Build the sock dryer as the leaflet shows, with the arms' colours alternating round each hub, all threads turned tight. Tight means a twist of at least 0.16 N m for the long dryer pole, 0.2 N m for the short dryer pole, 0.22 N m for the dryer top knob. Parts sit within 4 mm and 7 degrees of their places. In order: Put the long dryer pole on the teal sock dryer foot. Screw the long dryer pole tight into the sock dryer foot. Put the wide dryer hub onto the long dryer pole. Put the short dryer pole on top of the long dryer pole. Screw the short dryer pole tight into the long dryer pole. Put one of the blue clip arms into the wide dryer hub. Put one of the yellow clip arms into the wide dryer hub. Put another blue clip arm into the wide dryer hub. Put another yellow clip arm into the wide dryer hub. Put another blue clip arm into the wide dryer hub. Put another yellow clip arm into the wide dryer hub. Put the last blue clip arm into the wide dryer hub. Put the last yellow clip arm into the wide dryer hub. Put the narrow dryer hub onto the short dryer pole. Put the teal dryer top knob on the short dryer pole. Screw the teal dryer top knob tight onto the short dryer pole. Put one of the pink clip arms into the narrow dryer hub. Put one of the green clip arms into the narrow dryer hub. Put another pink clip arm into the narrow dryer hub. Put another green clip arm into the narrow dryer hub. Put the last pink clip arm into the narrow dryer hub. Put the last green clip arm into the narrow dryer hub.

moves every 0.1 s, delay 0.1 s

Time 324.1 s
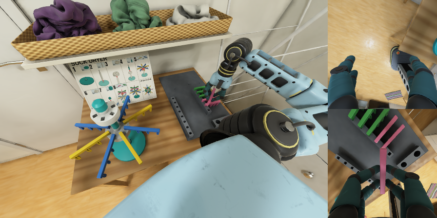C555 R561598343495600499590504456006t518490630i519512630m481511631r481489630e613560286 L381583235500600500579500561112t519566631i519434631m481434631r481566631e398535161 E462554

R474472487501468501500
R474473486502468501500
R474475485502469500500e495490519
R473476484501469500500e493489522
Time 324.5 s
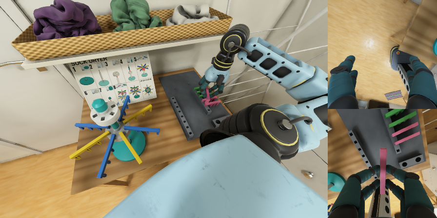C555 R551588339495600499600505495006t518490630i519512630m481511631r481489630e612555292 L381583235500600500579500561112t519566631i519434631m481434631r481566631e398535161 E462554

R473477482501469500500e493491522
R473477481501468501500e491494523
R473479480501468501500e488495525
R473479480501468501500e486494528
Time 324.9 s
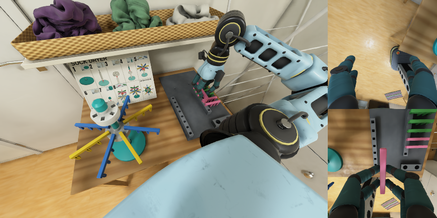C555 R540579332496600499592504538006t518490630i519512630m481511631r481489630e608551302 L381583235500600500579500561112t519566631i519434631m481434631r481566631e398536161 E462554

R472480479501468500500
R472481478501468500500
R472482477501469501500
R472483476501469501500
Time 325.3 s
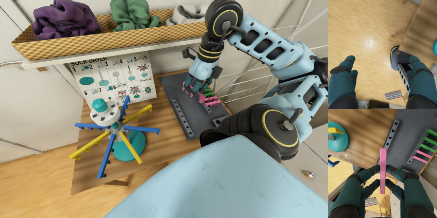C555 R531573325496600500573503568006t518490630i519512630m481511631r481489630e603549311 L381583235500600500579500561112t519566631i519434631m481434631r481566631e398536161 E462554

R472483475501469501500
R472484474501468500500
R471484475501468500500t500515493
R471485475501468500500e467479525
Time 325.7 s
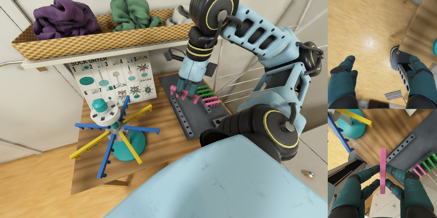C555 R520566316496600500537501593006t518490630i519512630m481511631r481489630e591542324 L381583235500600500579500561112t519566631i519434631m481434631r481566631e398535161 E462554

R471486475500468501500e465478521
R472486475501469501500
R471486476501469501500
R471487476501469500500
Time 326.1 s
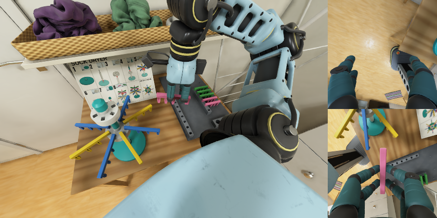C555 R511562308496600500504500600006t518490630i519512630m481511631r481489630e581536330 L381583235500600500579500561112t519566631i519434631m481434631r481566631e398535161 E462554

R471488477500468500500
R471489478500468500500
R471490479500468501500
R472491479501468501500
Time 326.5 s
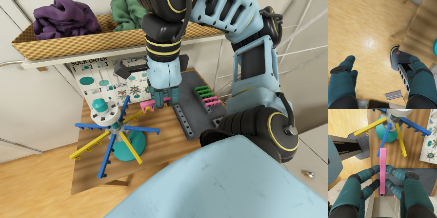C555 R500557300497600500464499593006t518490630i519512630m481511631r481489630e566530336 L381583235500600500579500561112t519566631i519434631m481434631r481566631e398535161 E462554

R472492480501468500500e458488502
R472493481501469500500e460488499
R471494483501469500500e465485496
R471496484501469501500e467487494
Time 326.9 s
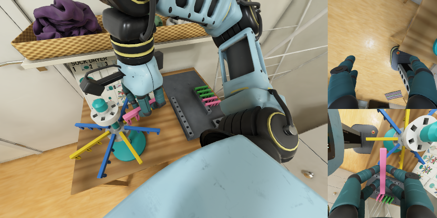C555 R488554293498600500428498569006t518490630i519512630m481511631r481489630e547524336 L381583235500600500579500561112t519566631i519434631m481434631r481566631e398535161 E462554

R472497485501468501500e467491494
R472498486501468501500e469492493
R472499487501468500500e471491491
R471500488501468500500e471493490
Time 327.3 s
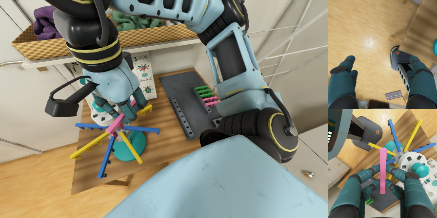C555 R478554288498600501408498540006t518490630i519512630m481511631r481489630e538522335 L381583235500600500579500561112t519566631i519434631m481434631r481566631e398535161 E462554

R471501488501468500500
R472502488501469501500
R475503489500471500500
R478503491500475500500
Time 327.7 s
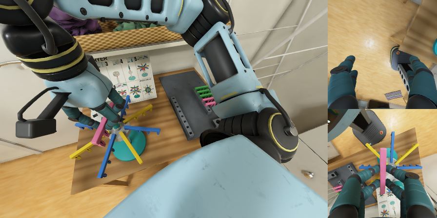C555 R468554284498600501400498502006t518490630i519512630m481511631r481489630e526520331 L381583235500600500579500561112t519566631i519434631m481434631r481566631e398535161 E462554

R484506494500482501500
R491508496501489501500
R497507498501494501500
hold
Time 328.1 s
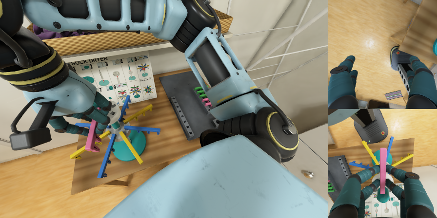C555 R462556282498600501402498481006t518490630i519512630m481511631r481489630e519522329 L381583235500600500579500561112t519566631i519434631m481434631r481566631e398535161 E462554

hold
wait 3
Rt500514494i500475486
hold
hold
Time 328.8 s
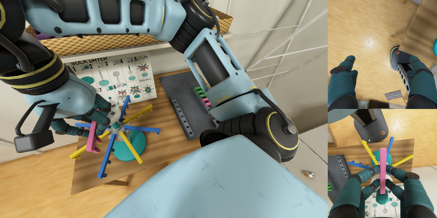C555 R462557282498600501402498479006t518490630i519512630m481511631r481489630e519523329 L381583235500600500579500561112t519566631i519434631m481434631r481566631e398535161 E462554

hold
Ri500476487m500475486r500524487
R502499500
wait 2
R502500500500501500500
R501501500501503500500
R500502500502504500500
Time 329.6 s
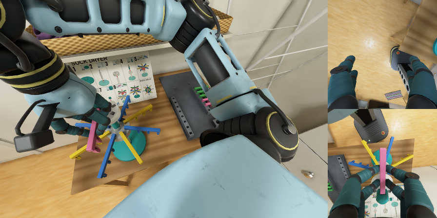C555 R462557282498600501402498481006t518490630i519512630m481511631r481489630e519523329 L381583235500600500579500561112t519566631i519434631m481434631r481566631e398535161 E462554

R500503499
R501504499
R502504500
R502504500
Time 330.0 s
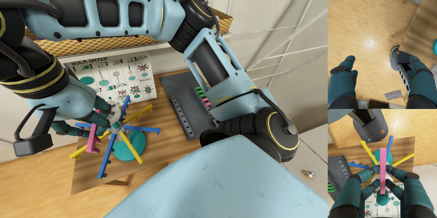C555 R461558282498600503401499483006t518490630i519512630m481511631r481489630e518523329 L381583235500600500579500561112t519566631i519434631m481434631r481566631e398535161 E462554

R502503500
hold
R502502500
R502502500
